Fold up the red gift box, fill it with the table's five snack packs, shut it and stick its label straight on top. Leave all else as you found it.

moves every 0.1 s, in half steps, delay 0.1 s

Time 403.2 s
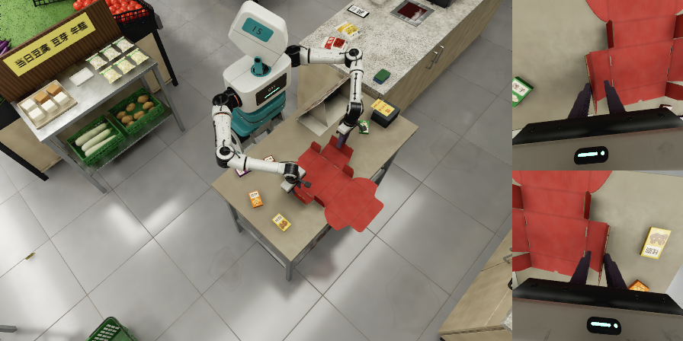C561 R527890430512599512431517430032e445818438 L589890492488598488431483430032e605814576

R553482553509500494500 L449482448494500508500
R551494552508500492500 L451494448493500506500
R548504549506500492500 L452504450493500506500
R543510544507500494500 L457510454494500508500
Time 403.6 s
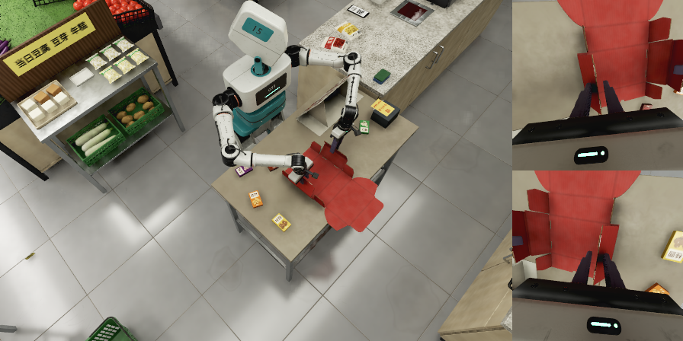C561 R538887441517597517432524431028e451817439 L578887481483597483432476431028e602813567

R524508523 L476508475495500505500
R500502498 L502500500498500500500
R462492459495500503500 L540492540503500495500
R428492426490500509500 L572492574510500490500e518484553
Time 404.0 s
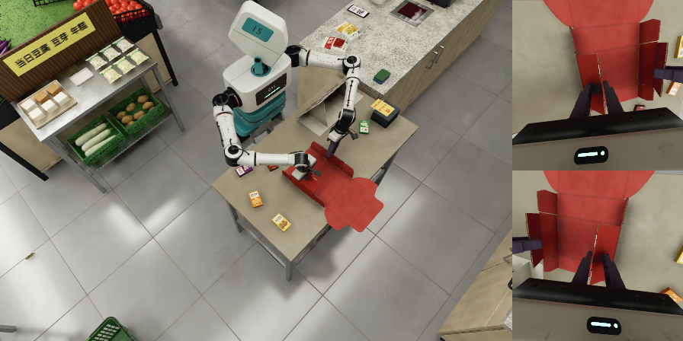C561 R541887444518596519432526431028e455819440 L575887478482597482432474431028e601815564

R412516409485500514500 L588516591515500484500e517488556
R412534411484500518500 L588534589517500484500e513498548
R444494445489500513500 L556494557512500489500e506484534
R481442480 L519444520
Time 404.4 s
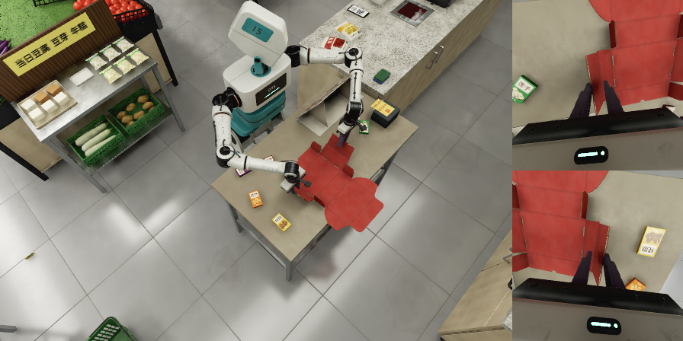C561 R523891426508599509430512429028e445818438 L593891497492599491431488429028e604813576

R498446498 L501448504
L500482500
hold
hold
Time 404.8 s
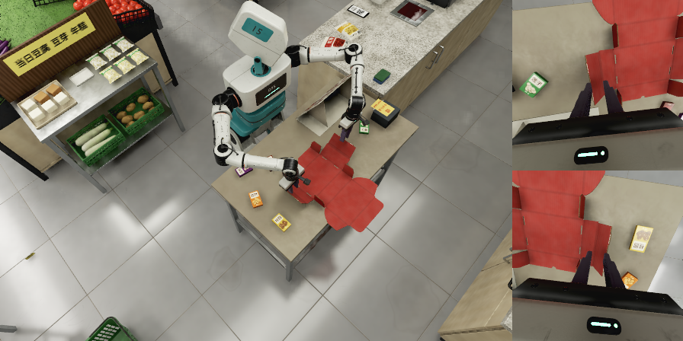C561 R522882425507599507430510429028e444814438 L594882497493599492430489429028e604809578

R531502538495500505522 L454502525502500500484
R562508574492500508540e566486512 L408508548502500500472
R574514590490500510540e586486519 L393514553
R571520584492500508540e587496523 L393520545502500500500
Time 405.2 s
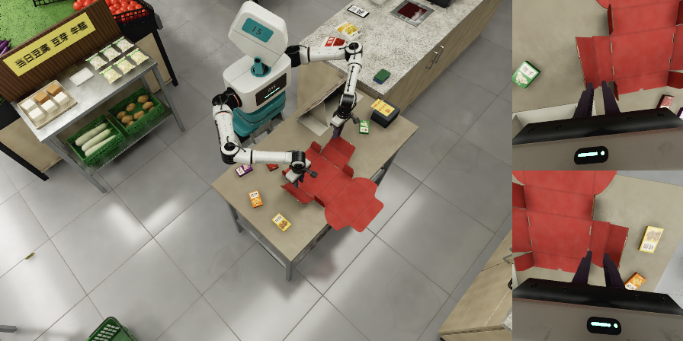C561 R531883435503600503430505429030e452813439 L581884504493600493430490429009e605809580

R569538577495500503540e580510525 L391530533
R565556571498500500540 L393540524500500502500
R555572559500500500540 L409552517498500502500
R542584542500500498527 L431562512498500502500
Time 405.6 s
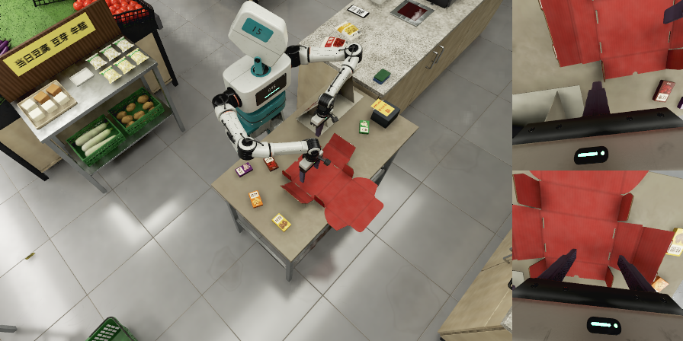C561 R545893452499600500430499429112e470815445 L558891511494600493430491429000e604809577

R524596523 L454574506e494530464
R510598508 L472574504e496532474
R502584502 L486546503e499520488
R500564500 L498514498e502508500
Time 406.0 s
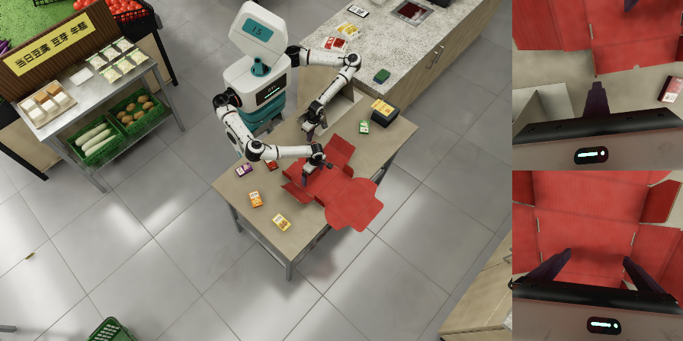C561 R550914456500600500429500429128e478825449 L549906512493600493430490429000e603815569

R500536500 L508500490e503502503
R500504500 L498500502e500496500
Le500496500
hold
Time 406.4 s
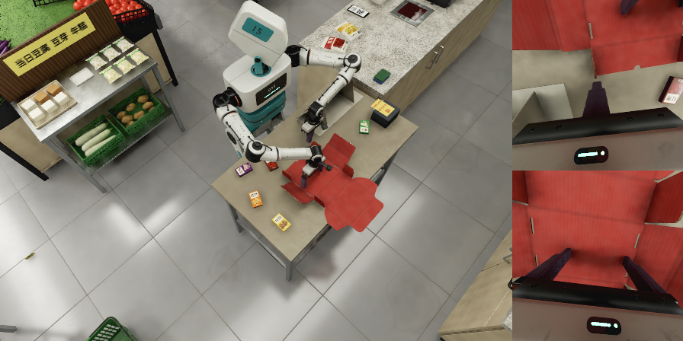C561 R550917457500600500430500429128e478828449 L549907512493599493430490429000e603816569

hold
hold
R500506498500500502500 L502500500
R500510498
R500514498
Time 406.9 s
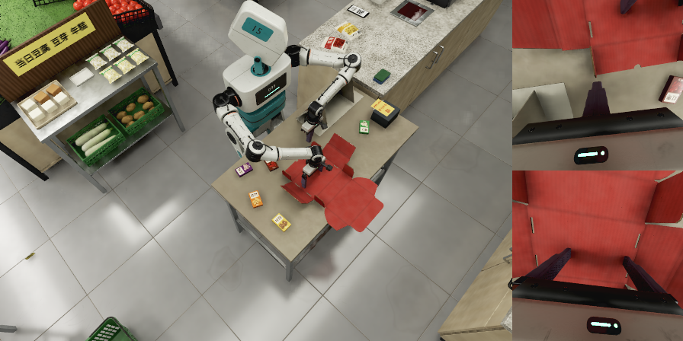C561 R550917457500600500430500429128e479828450 L549907512493599493430490429000e603816569

R498518498 L502500498
R498522498 L510500490
R498524498 L516500482
L515498484
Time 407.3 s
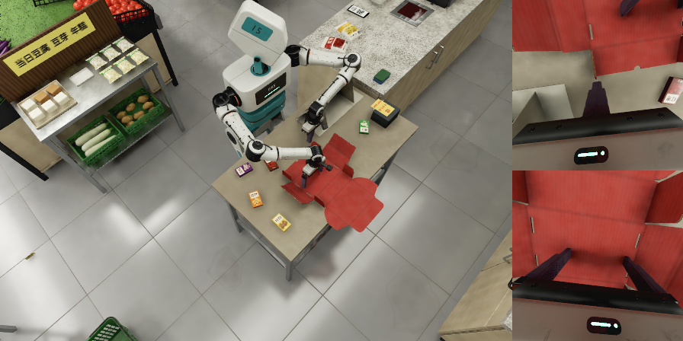C561 R550917457500600500430500429128e479828450 L550906511493599493430490429000e603816569

L510492490
L511486487
L515484484
L518484481
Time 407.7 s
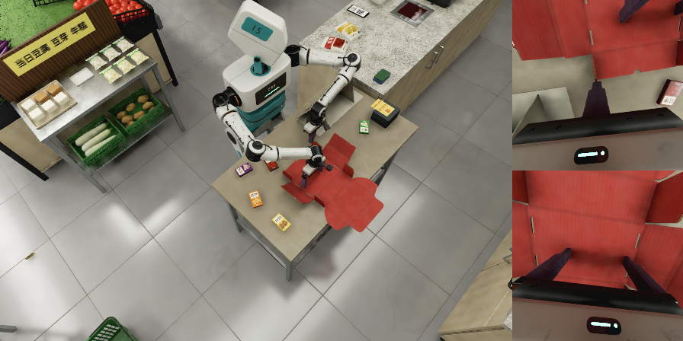C561 R550917457500600500430500429128e479828450 L552904509493599493430490429000e603815569

R498524498 L522484479
L525484476
L529486473
L530488469
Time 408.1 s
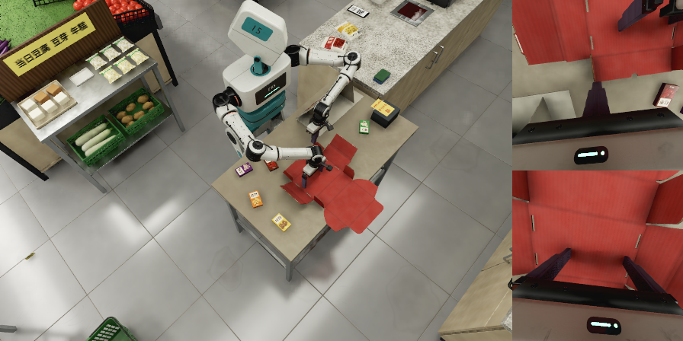C561 R551917456500600500429500429128e479828450 L555900506492599493430490429000e603814569

L532494468
L535498463
L536504461
L535514463
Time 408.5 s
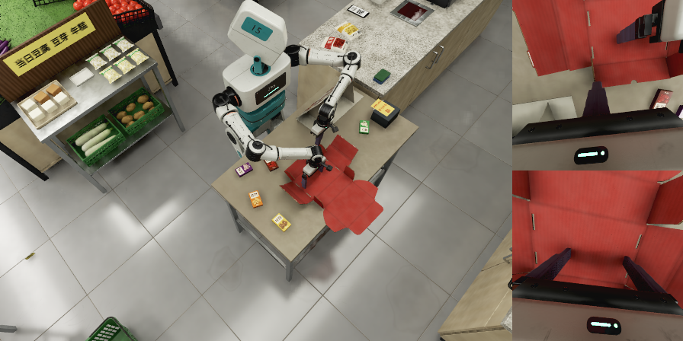C561 R551917456501600499429500430128e479828450 L560897500492599493430490429000e602813568

L531522466e494504485
L528528471
L524534478
L519536485
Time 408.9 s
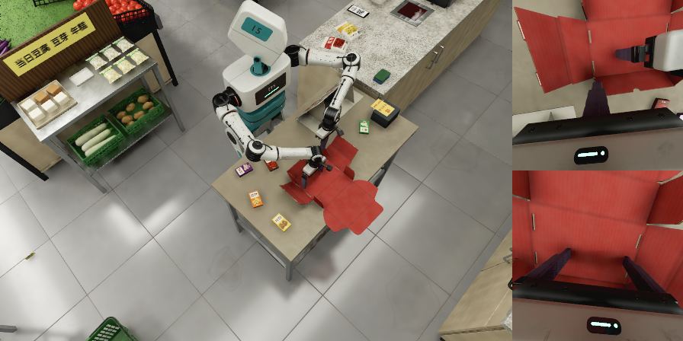C561 R551917456501600499429500430128e479829450 L567896493494599492430490429000e601813565

L514536491
L507532494
L502530500
L489520513
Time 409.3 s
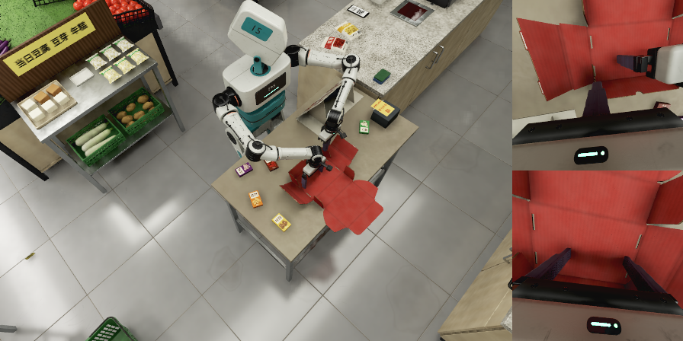C561 R551917456501600499429500430128e479829450 L569897491493599493430490429000e601814564

L474510529
L460504542
L457500547
L462482541
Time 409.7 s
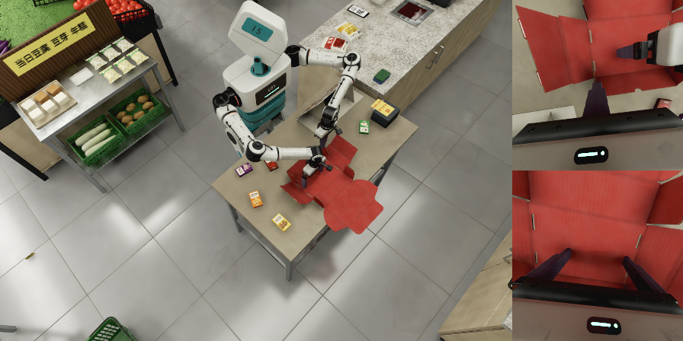C561 R550917456500600500430500429128e479829450 L564897496496599490430490429000e602813566

L474462531
L502452500502502502500e497470505
L532454468497502497500
L561464435492500492500
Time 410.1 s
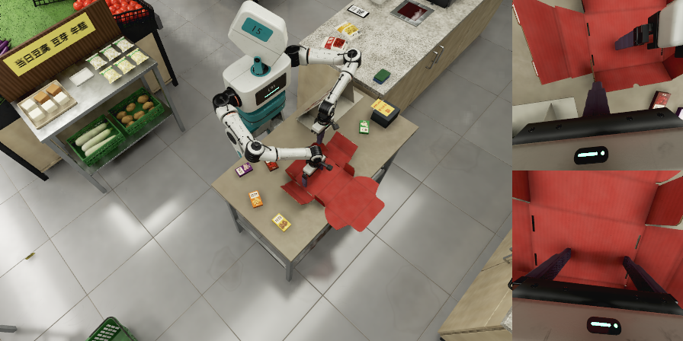C561 R552915458504600504430505428128e477828449 L562893500496600491430491429000e602810569

L582474410487500487500
L592482399482500484500
L595486396480498482500e487496470
R502500498502500498500 L483508516503500503500e500498502
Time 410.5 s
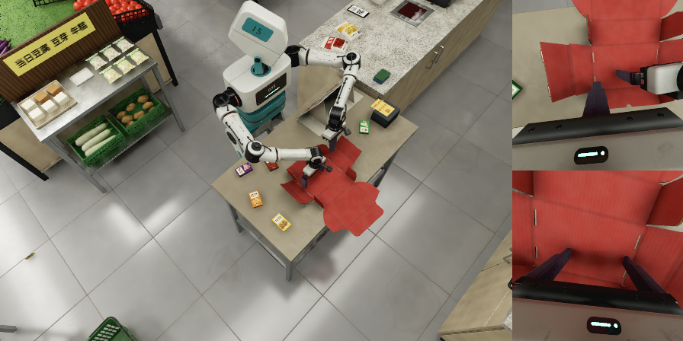C561 R552916456502600502429503430127e477829449 L579889482504599484429491430000e600810564

Le509502521
hold
R500502502500500500500
hold
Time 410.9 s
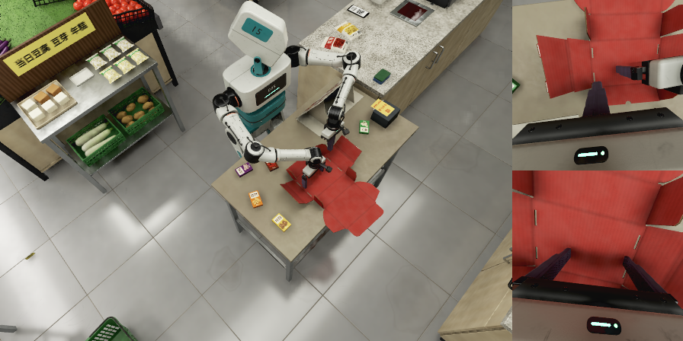C561 R552916456504600503429505430128e477829448 L575890486501599486429491430000e600810565

R498500502500502500500 L495502507502502500500
R488498519497508503500 L472500541507506503500
R476496538495514507500 L451502575510510506500
R468498546497512505500 L447508582512512508500
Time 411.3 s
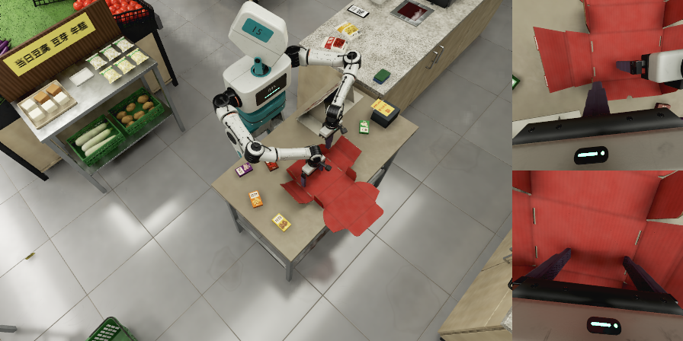C561 R550916459502600501426502433128e477828448 L571890492499599489427492432000e601810566

R466504541498504502500 L453518572512510508500e507502521
R479512523 L468540548507506505500e504510509
R494516510 L485554522
R500518502 L503540497
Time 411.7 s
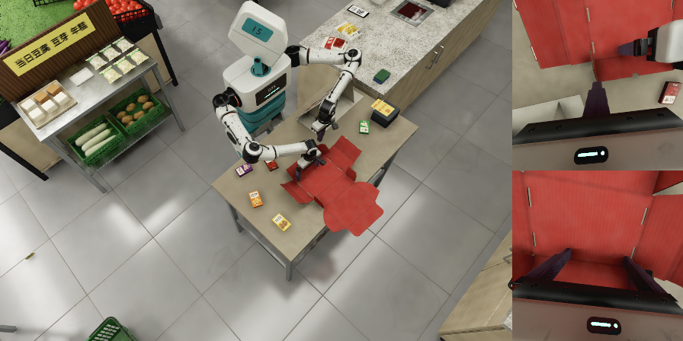C561 R544917466500600500423500436128e475827447 L562896505495600495423493436000e603811572

R500518500 L517516478
R500520500 L526500469
L529496467
L528500463
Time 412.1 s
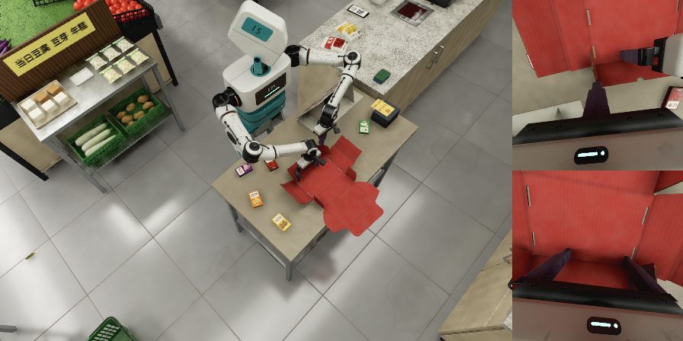C561 R544917466500600500423500436128e475827448 L566899501495600496423493436000e603814569

L528504461498500502500
L529512465497500505500
L527516467495500507500
L524520470495500505500
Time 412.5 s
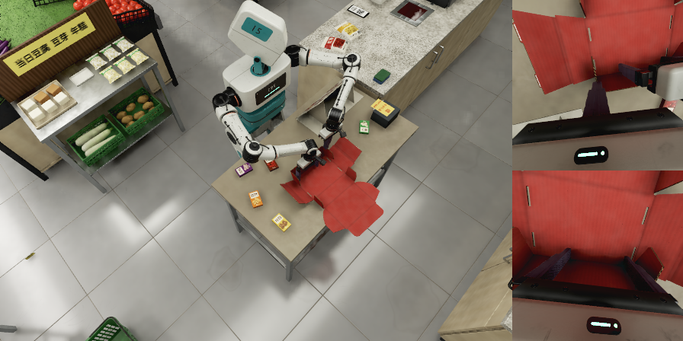C561 R544917466500600500423500436128e475827448 L571898494492599494424490436000e602815567

L519522475497500503500
L516522480498500502500e495504487
L515522484e495502487
L510520490e498510492
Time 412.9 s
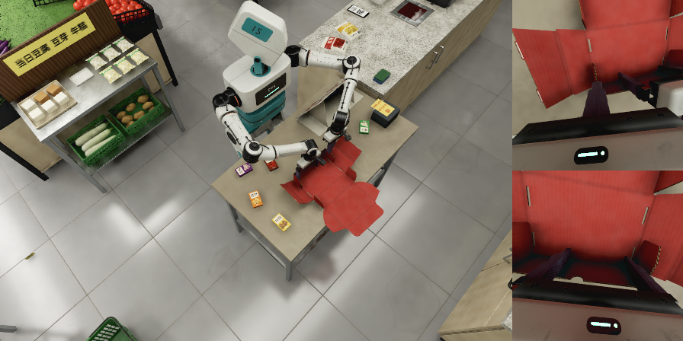C561 R544917466500600500423500436128e475827447 L575900488490599491424486437000e601817565

L502516500
L491506514502500498500
L478494532503500495500
L471490542505500495500
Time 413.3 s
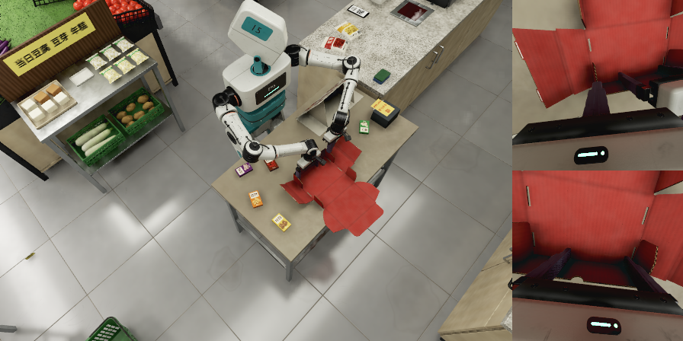C561 R544917466500600500423500436128e475827448 L574899490490599492424487437000e601817565

L469492546507500494500
L474480539505500495500
R500518500 L485464526503500495500e501470514
R502506498 L511460495499500496500e497470505
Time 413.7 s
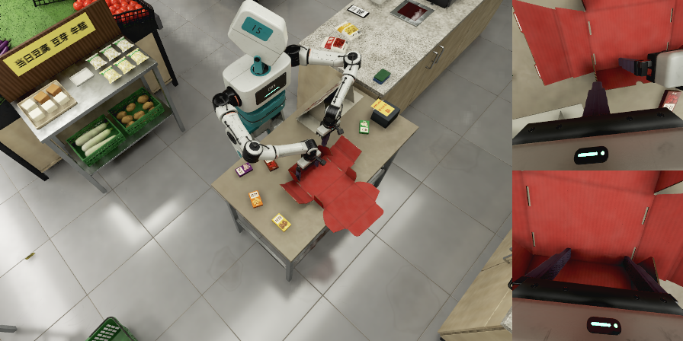C561 R544917466500600500423500436128e475827448 L568895499495600495423493436000e602814569

R506494492500500500500 L537466465495500495500
R521490475495500495500 L562480441490500492500
R536490459488500491500 L576494427488500491500
R542494449485500487500 L580502420485500489500
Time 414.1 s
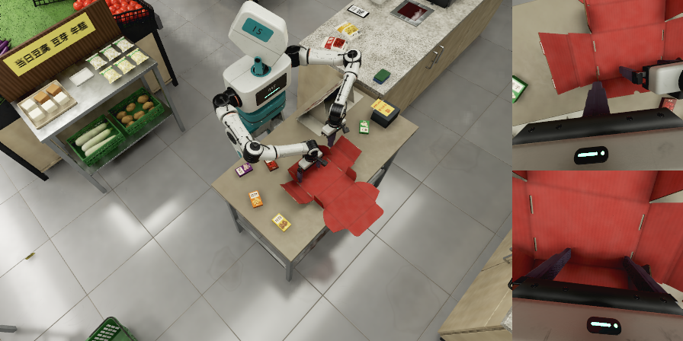C561 R547915462502600497423500436128e476826448 L577889490500599489423493437000e602810568

R544496449487500487500 L582506418485500489500e489508468
R542498449487500489500 L577510413485500487500e485512460
R542498449485500489500 L571514408485500487500e479518453
R542496449485500487500 L569516406485500487500e473520447
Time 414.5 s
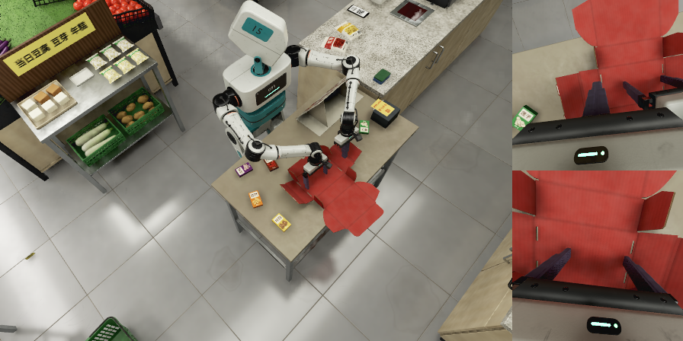C561 R557915451511599487423500436128e478826449 L594890471508598479422493437000e599812561

R538494452487500487500 L566516405483500488500
R524496472492500492500 L564516403483500488500
R508500492 L559518409485500489500
L536512443490500492500
